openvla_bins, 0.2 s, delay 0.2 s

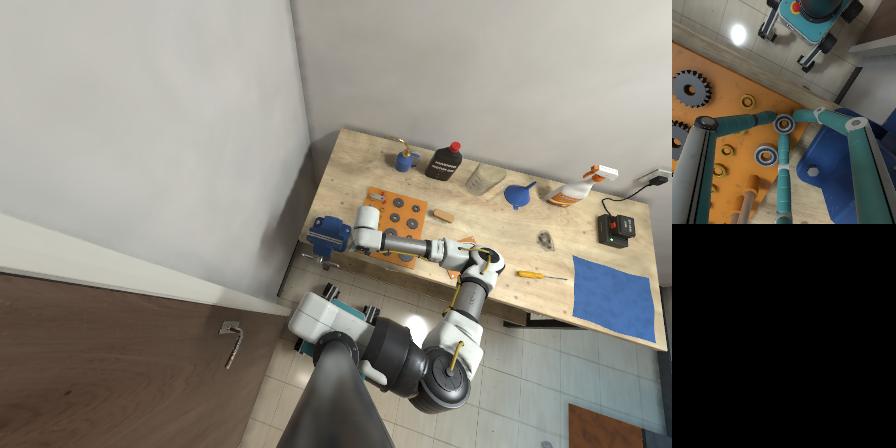R 101 90 1115, 0 36 93, -93 -33 13, 25, tips 0 -18 200, 17 10 200, -17 10 200. Base. Camera 1095, 0 -36 -93

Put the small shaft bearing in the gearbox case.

128 128 128 128 128 128 12 128 130 127 126 127 127 130 127 127 128 128 128
